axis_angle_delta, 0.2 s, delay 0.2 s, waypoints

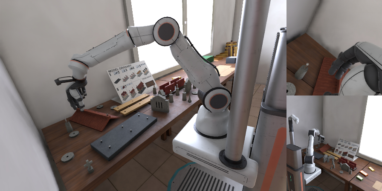R 698 361 932, 3 0 -100, 100 -1 3, 45, tips 21 34 176, 34 100 178, 9 100 177, -14 57 93, -30 56 84. Base. Camera -101 631 1255, 64 -67 -38, -75 -65 -13

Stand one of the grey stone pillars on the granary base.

position: 1.2 2.9 -0.3; rotation: 0.08 0.97 0.22 1.7; gripper: 5.0; thumb: 0.0 -0.4 0.0; index: 0.0 0.2 0.0; middle: 0.0 0.2 0.1; ring: 0.0 0.0 0.1; little: 0.0 0.0 0.1
base: 0.0 0.0 0.0
